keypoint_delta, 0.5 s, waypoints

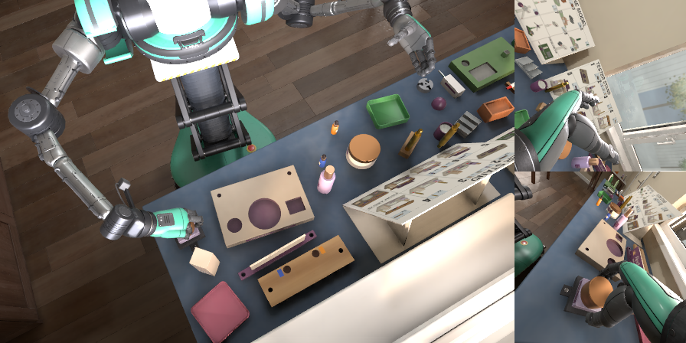R -258 958 270, -2 100 0, 96 2 29, 69, tips 15 5 125, 24 89 126, 6 89 126, -10 40 66, -21 39 59. L 354 730 645, -43 -16 -89, -84 -29 46, 96, tips 15 12 123, 21 -106 124, 4 -106 125, -13 -107 122, -28 -104 102. Base. Camera 1026, -5 91 41, 100 5 0

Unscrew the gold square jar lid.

R499500502508501577494500424t500500500i500500500m500500500r500500500l499500500 L500499500500501500501501501 B500500500
